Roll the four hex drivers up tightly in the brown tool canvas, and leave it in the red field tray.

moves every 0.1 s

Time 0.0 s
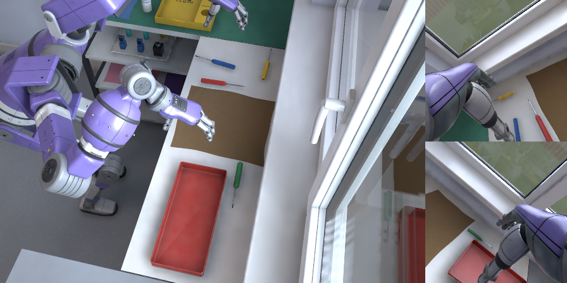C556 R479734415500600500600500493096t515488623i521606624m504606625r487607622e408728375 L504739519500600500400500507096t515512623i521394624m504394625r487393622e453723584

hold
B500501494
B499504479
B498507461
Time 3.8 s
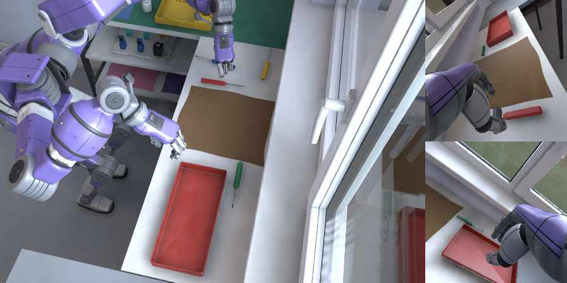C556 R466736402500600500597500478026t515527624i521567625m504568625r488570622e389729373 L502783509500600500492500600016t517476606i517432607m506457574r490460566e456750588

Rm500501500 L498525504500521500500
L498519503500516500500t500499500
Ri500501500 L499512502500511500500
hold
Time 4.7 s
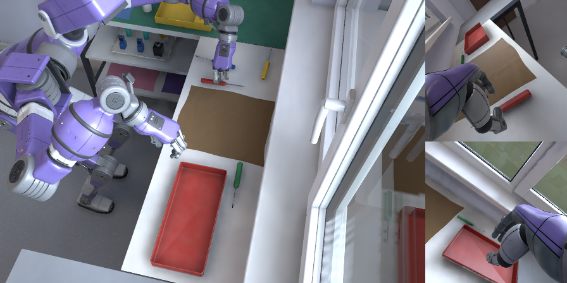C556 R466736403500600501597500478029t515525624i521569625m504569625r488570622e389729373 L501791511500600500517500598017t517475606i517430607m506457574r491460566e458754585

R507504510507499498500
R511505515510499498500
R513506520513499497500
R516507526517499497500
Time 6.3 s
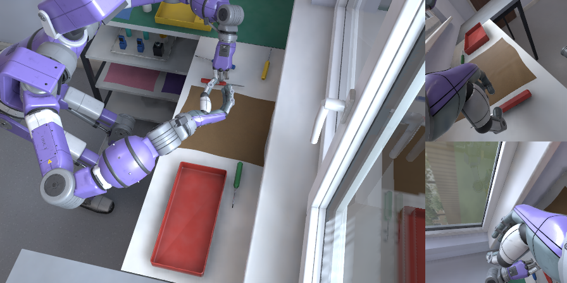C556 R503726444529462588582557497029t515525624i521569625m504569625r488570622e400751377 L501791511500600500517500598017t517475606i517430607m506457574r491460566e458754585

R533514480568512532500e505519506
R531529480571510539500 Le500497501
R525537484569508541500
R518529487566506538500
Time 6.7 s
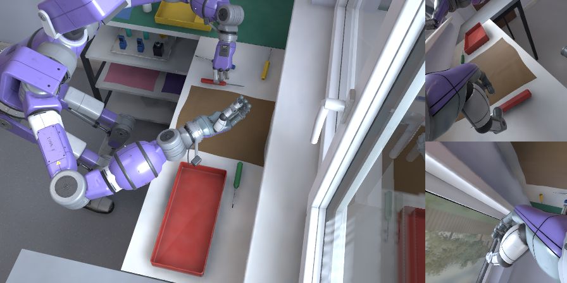C556 R516735435567431527551570551029t515525624i521569625m504569625r488570622e403757380 L501791511500600500517500598017t517475606i517430607m506457574r491460566e458753585

R512511490564504532500
R508496493561503527500e507493501
R504493496560502525500e507489500
R501499499558503524500e506490500
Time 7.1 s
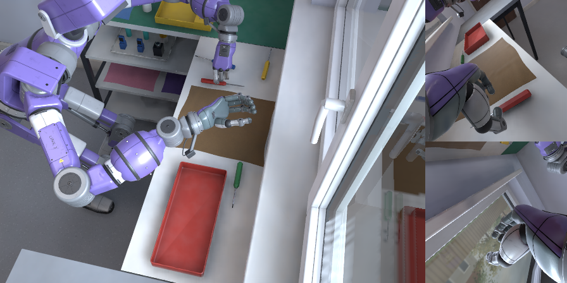C556 R521738429591470473533517593029t515525624i521569625m504569625r488570622e406755381 L501791511500600500517500598017t517475606i517430607m506457574r491460566e458753585

R502508495557507526500
R503518484554513528500e506489501
R502527475549518529500e504486499
R497531473544521528500e503487499
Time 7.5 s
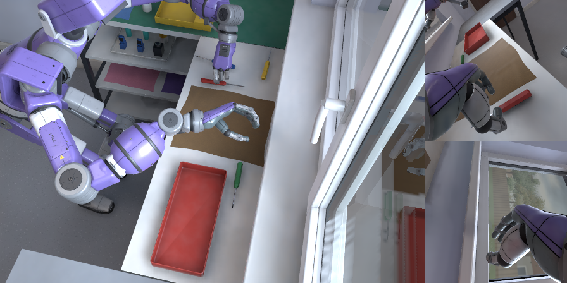C556 R521750421579545459559459570029t515525624i521569625m504569625r488570622e408750381 L501791511500600500517500598017t517475606i517430607m506457574r491460566e458753585

R492532478539522526500e504488500
R487529483535522525500e503489500
R483525488530521523500e503491500
R481521493527520521500e504491501
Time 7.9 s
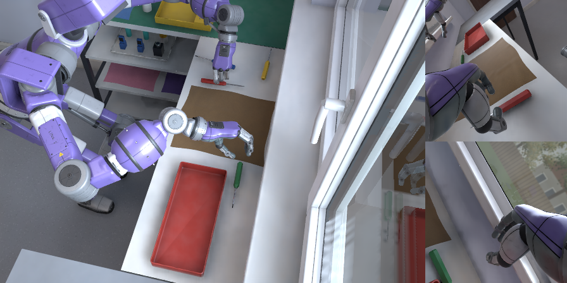C556 R513764414542586473590463523030t515525624i521569625m504569625r488570622e409746381 L501791511500600500517500598017t517475606i517430607m506457574r491460566e458753585

R481518496523519519500e502491500
R481514498518516517500e503492501
R482511499515514515500e501493500
R485508500513512512500e501493500
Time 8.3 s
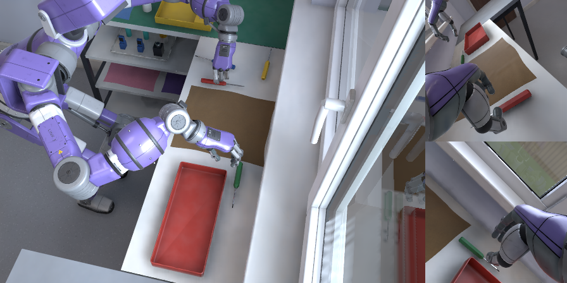C556 R504770414515598491598484493030t515525624i521569625m504569625r488570622e410743381 L501791511500600500517500598017t517475606i517430607m506457574r491460566e458753585

R488505501509510510500
R490504501506507508500
R494502501504504505500
R497501500502502502500
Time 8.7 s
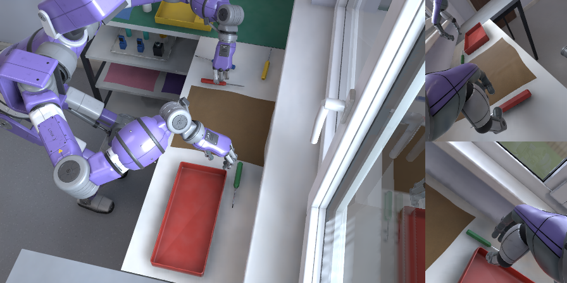C556 R500771415505600499598495483030t515525624i521569625m504569625r488570622e410742381 L501791511500600500517500598017t517475606i517430607m506457574r491460566e458753585

hold
hold
R510509498
R520518496
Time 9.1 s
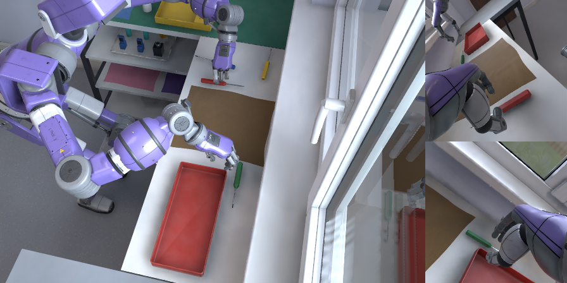C556 R503774414505600499598495482030t515525624i521569625m504569625r488570622e411742382 L501791511500600500517500598017t517475606i517430607m506457574r491460566e458753585

R528526495
R531529494
R526525494
R519518495
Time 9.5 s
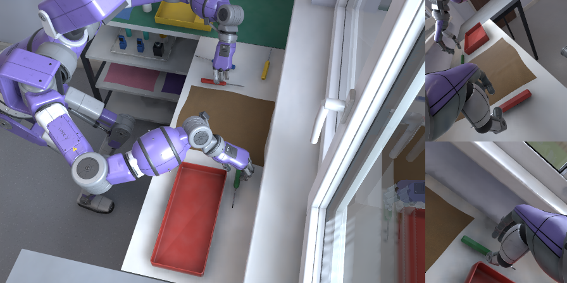C556 R515785412504600499598496483030t515525624i521569625m504569625r488570622e419747387 L501791511500600500517500598017t517475606i517430607m506457574r491460566e458753585

R510509497
R503503499
hold
hold
R501505512e504499503 L495509501
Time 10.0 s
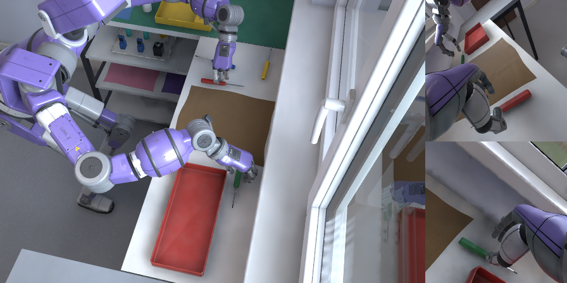C556 R516786412505600499598495483030t515525624i521569625m504569625r488570622e420748388 L501791511500600500517500598017t517475606i517430607m506457574r491460566e458753585

R502511522e507502506 L491518503
R502517518e504507505 L491521503500499500500
R500523507e501510503 L494519501
R500521501 L497516500
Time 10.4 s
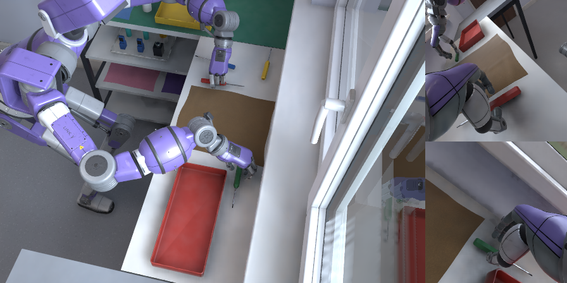C556 R517793418505600499598495483030t515525624i521569625m504569625r488570622e422750390 L498799511500600500517500599017t517475606i517430607m506457574r491460566e455756588

R500515500 L499512500
R500508501 L500507501
hold
R500503500 Li500500501
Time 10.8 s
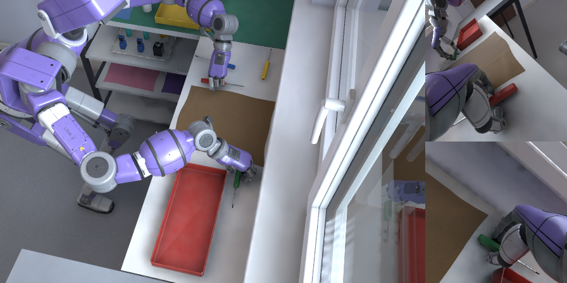C556 R517797418505600499598495483029t514525624i521569625m504569625r488570622e422752391 L497802511500600499517501599017t517475606i517430607m506457574r491460566e454757588

hold
Rt501502500i500498500m500498500r500497500 Lt500498500i500502501
Rt501504500i500495500m500495500r500495500 Lt500495501i500504501
Rr500495500 L501501500
Rt501504500i500495500m500495500r500495500 Li500504501
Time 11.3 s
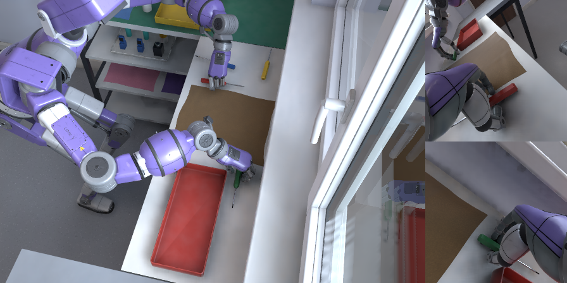C556 R517797418505600499598495483024t515526624i521565625m504565625r488566622e422752391 L497802511500600499517501599012t517472607i517433607m506457574r491460566e454757588

Rt500504500i500495500m500495500r500495500 Li501505500
Rt500504500i500495500m500495500r500495500 Lt501499499i501505500
Rt500505500i500495500m500495500r500495500 Lt501498499i501505500
Rt500505500i500495500m500495500r500495500 Lt500497500i500504501
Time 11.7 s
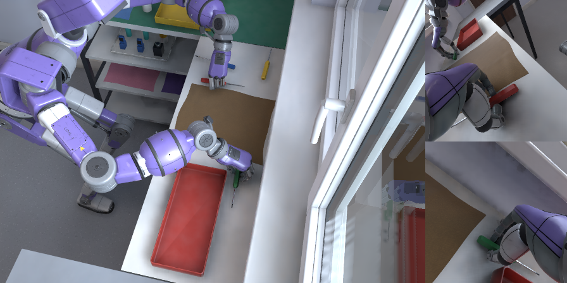C556 R517797418505600499598495483016t515528625i521560626m504560625r488559622e422752391 L497802511500600499517501599007t518470606i518438607m506457574r491460566e455757588

Rt500501500i500495500m500499500r500494500 Lt500500499i500501500
R500501499t501505498i500498499 L500500501t500497499i500503499m500500497r499500498
R500491499t501508498i500498499m500499499r500499499 L500489501t500497498r500500497
R499479502t501509498r500498499 L501477501500499500500m500500497r500500497
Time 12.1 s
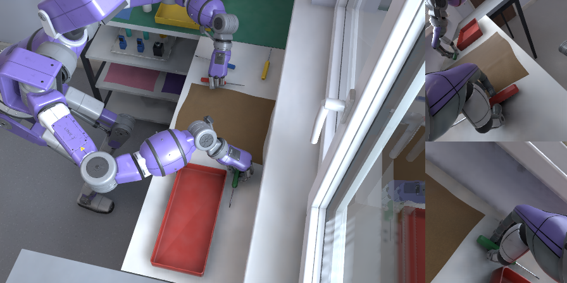C556 R517796418505600499598495483014t515529624i521558626m504558625r487555622e422752391 L497800512500600500517500599006t517469606i518439608m506457572r490460564e455757588

R497472515i500496498m500498499 L501475502500491500500t500497499m500500497r500500497
R493475529500501500500t500507499i500494498r500499500 L500481505500483500500m500500497r500500497
R490484540e510492507 L502489507500478500500m500500497
R489491545500501500500i499495499 L502495507500476500500m500500497r500499498
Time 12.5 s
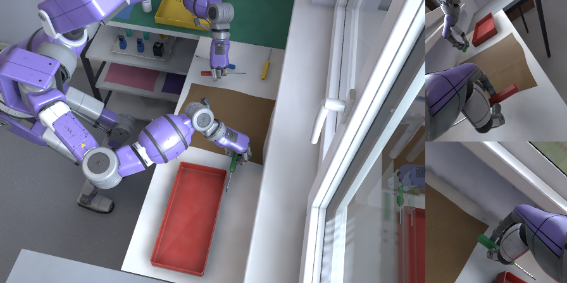C556 R514786429505600499598495482013t515530625i522558625m504558625r487555622e424748392 L498792514500600500494500600006t517468607i518439608m506457568r490460561e452753593

R488498547500501500500 L502498507500475500500
R488500548500501500500 L502499508500475500500e488492515
R488501548500502501500 L501499508500475500500
R488501548 L501498507500475500500
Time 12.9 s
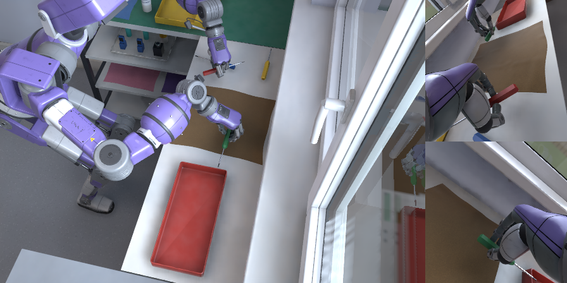C556 R508785450505600499598495479013t515530625i521558626m504558625r487555622e431749399 L499791517500600500458500591006t517468607i518439608m506457566r490459559e447750599

R488504549500501500500e519501524 L502499507500475500500
R488507547 L502499507500475500500
R490507539500501500500t499507498m500499500 L502499508500474500500
R493507528 L501498507500475500500
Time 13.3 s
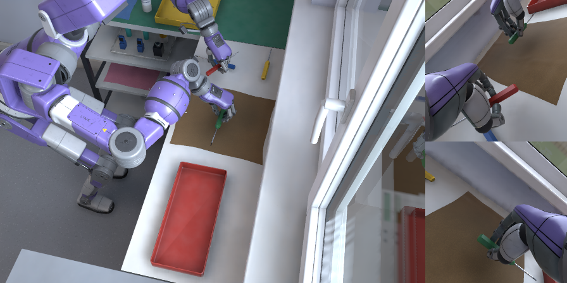C556 R503787469505600499597495478013t515530625i521558626m504558625r487555622e439750410 L500791520500600500427500568006t517468607i518439608m506457566r490459559e445750601

R496504515 L501498507500475500500
L502499507500476500500
R500500500 L502499506500479500500e504498496
Rt501504499m500498499r500499500 L501499504500484500500
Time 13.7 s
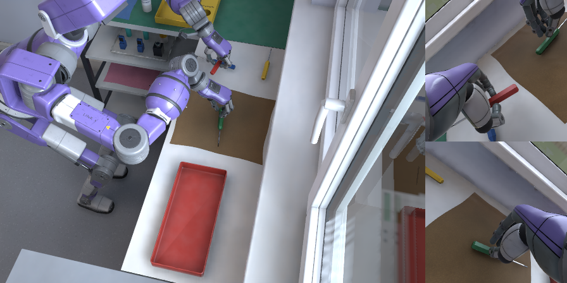C556 R502788473505600499597495478004t514536623i520554625m504557625r487554622e440751413 L500790523500600500408500539006t517468607i518439608m506457566r490459559e445750601

R500501500 L500499502500492500500
Rt500500502i501498501m500496501r500497500
Rt500500502m500497501r500497500
Rt500502501i500497500m500496500
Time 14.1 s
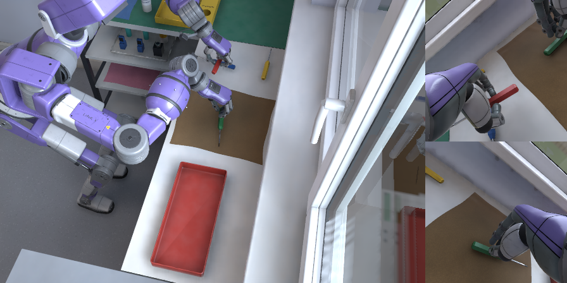C556 R502789473505600499597495478001t515537624i521553626m504553625r487552622e440751413 L500790524500600500405500532006t517468607i518439608m506457566r490459559e445749600

Rt501504500i500498500m500497500
Rt500498501i500507502m500495497r500499499
Rt500483503i501525504m501489485r502491491
Rt500467502i498537502m502488466r503483472
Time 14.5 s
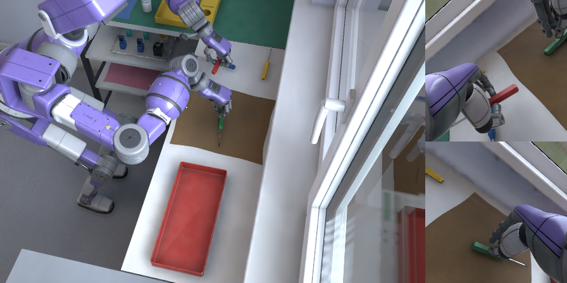C556 R502789473505600499597495478004t515534626i522561628m505545619r488548619e440751413 L500790524500600500405500532006t517468607i518439608m506457566r490459559e446749600

Rt501462500i495542497m502496458r503488455
Rt500465495m501504469r501499460
Rt500479496i496516496
Rm500503495
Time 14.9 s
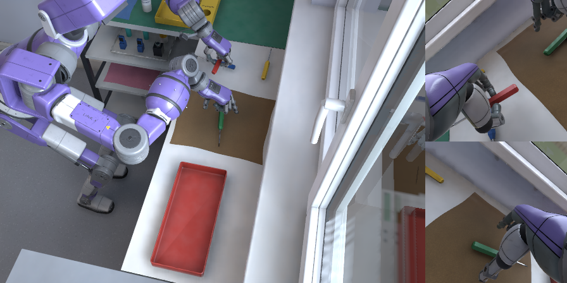C556 R502789473505600499597495478066t515491624i517602625m506543576r491538570e440751413 L500790524500600500405500532006t517468607i518439608m506457566r490459559e446749600

Rm500501498r499502496
hold
R495500493t500509501i500489501
R486500481500499501500t500511501i500484500
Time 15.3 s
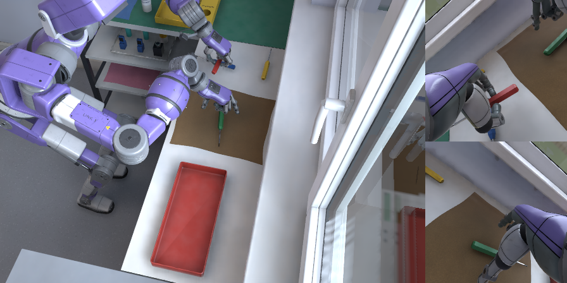C556 R502789472505600499597495478067t515491624i516602624m506544574r490540566e439751411 L500790524500600500405500532006t517468607i518439608m506457566r490459559e445749600

R477501469t500512500i500485495e479499468 L498501492500499500500
R472501462500498501500t500510497i500487487e471498461 L495502478500498500500
R470501459500498502500t500511490i501488484e466499460 L491503465501498500500
R469502457500498502500t501512483i501489489e461497460 L489503456501497500500
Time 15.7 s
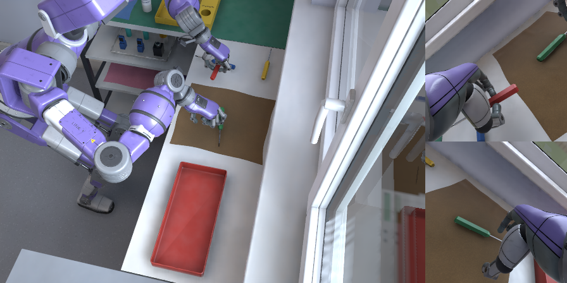C556 R490789457504600499598496480039t516507621i516580612m506544574r490540566e427751396 L498791515500600500405500530006t517468607i518439608m506457566r490459559e451752594

R469502458500498502500t501509486i501491495 L489503453500497500500
R469501458501498502500t500510491i500497499 L488504451500497500500
R469501459501498502500t499503500i500499500 L488505452500497500500
R469501458500498502500t499503499i500496499m500500498r500500498 L488504451500496499500e520507451
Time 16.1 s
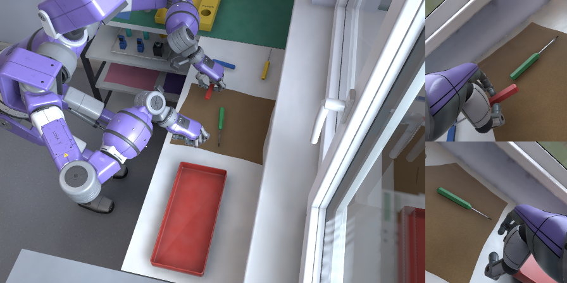C556 R477790438502600500599498483024t516519607i517573607m506544574r490540566e408749381 L493792494499600500403499526006t517468607i518439608m506457566r490459559e462757575

R472501462500498502500t500503499i500498500m500500501r501500500 L489505452500497499500
R477500468500498501500t501504499m500500501 L489508455500497500500
R486501481t501501499i500499500m500500501r500500501 L492514467
R494501492t501501500i500500501 L495519482500499500500
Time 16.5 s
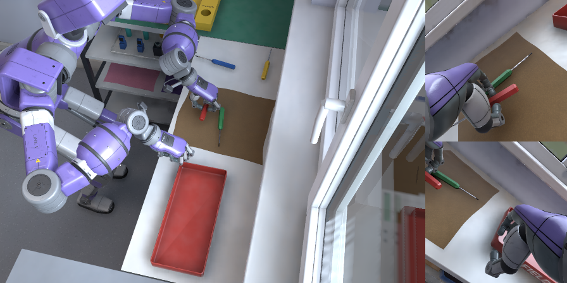C556 R467790425500600500599499486020t517522606i517570607m506544574r490540566e390746373 L489796475500600500402500521006t517468607i518439608m506457566r490459559e467761556

Rt500501500i500499500m500500499 L498518494t500499499i500502499
Rt500503499i500497499m500500497r500500497 L500511499t499500500i500501500
Rt500501500i500501500m500499500r500501500 L500504499t500501500i500499500
Rm500500501r500500501 Lt500502500i500498500
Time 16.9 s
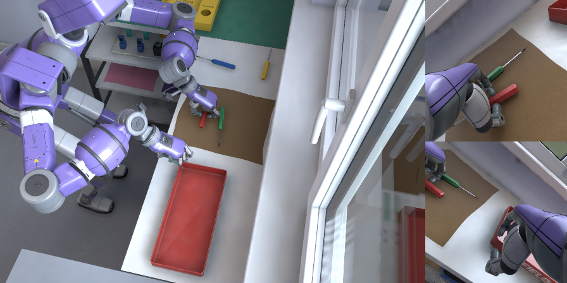C556 R466790424500600500599500486017t517524606i517568607m506543573r490540565e389746373 L489801474500600500402500521007t517469607i518438608m506457566r490459559e467764554

Lt500503500i500498500
Lt500503500i500497500
L500492502500501500500t500505500i499495499m500500502r500500502e502493502
L501478503500502500500i499494500m500500505r500501504e504486504
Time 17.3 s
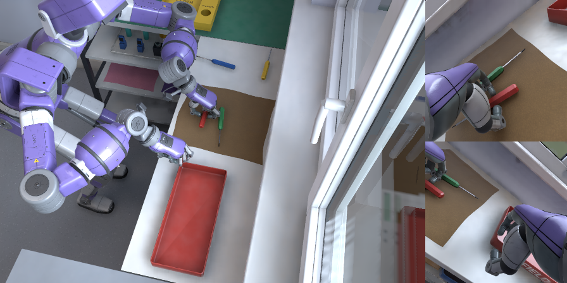C556 R467790424500600500599500486018t517524606i517571608m506544574r490540566e389746373 L489800474500600500402500522013t517473607i518434608m506457567r490459560e467762555

L503475510500508500500m500500506r500501505e502485516
L507484522500518500500i500498500m500500505e496488536
L509493530500524500500r500500502e490491549
L510498532500526500500e485492550
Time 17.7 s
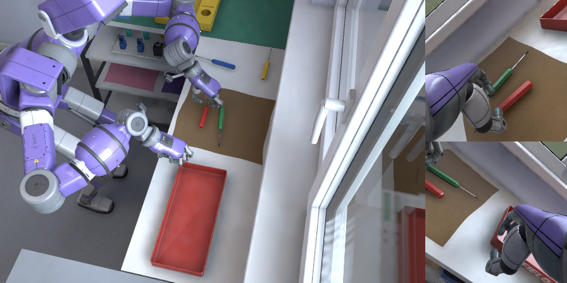C556 R467790424500600500599500486018t517524606i517571608m506544574r490540566e389746373 L491793480500600500408500539017t517476607i517430608m506457573r490460565e465757568

L510499531500527501500m500500501r500500501
L509499531500527501500
L510500532499526500500
L510500532499525500500
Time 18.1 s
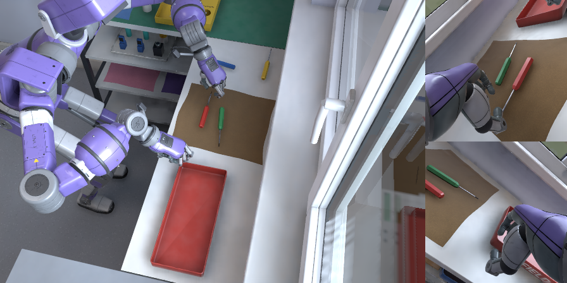C556 R467790424500600500599500486018t517524606i517571608m506544574r490540566e389746373 L495793496500600500434500575017t517476607i517430608m506457574r490460566e457754586

L510499532500526500500
L510499532500527500500
L510499531500526500500
L510500532500527500500
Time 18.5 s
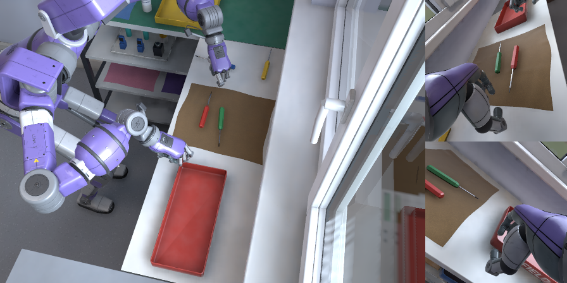C556 R467790424500600500599500486018t517524606i517571608m506544574r490540566e389746373 L499792508500600500463500593017t517476607i517430608m506457574r490460566e452751594

L510500532501527500500
L510499531501527500500
L510499531500527500500
L509500531500526501500e508496492
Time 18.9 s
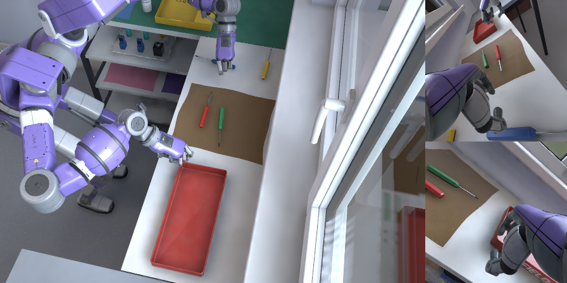C556 R467790424500600500599500486018t517524606i517571608m506544574r490540566e389746373 L503792523500600500507500600017t517476607i517430608m506457574r490460566e452752593

L509499528501524500500
L507499522501520500500
L504500514501513500500
L502500507501506500500
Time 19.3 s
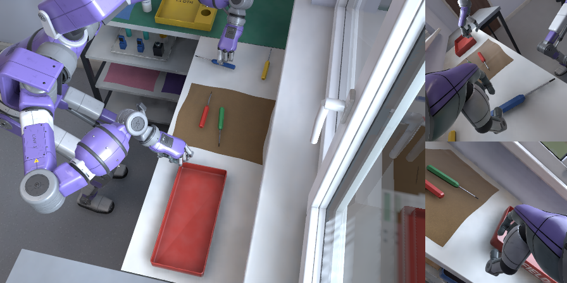C556 R467790424500600500599500486018t517524606i517571608m506544574r490540566e389746373 L506792533500600499536501593017t517476607i517430608m506457574r490460566e455751590

hold
hold
hold
L495509501500499500500
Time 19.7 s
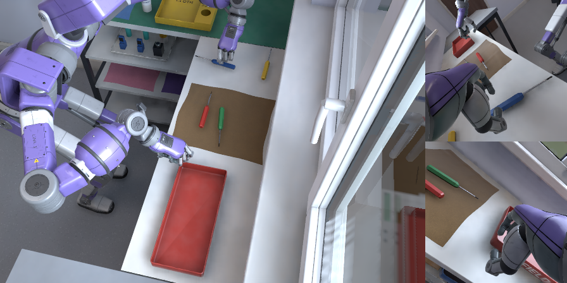C556 R467790424500600500599500486018t517524606i517571608m506544574r490540566e389746373 L506791534500600500537500593017t517476607i517430608m506457574r490460566e455750589

L491517502
L492520503500499500500
L495518502
L498515500
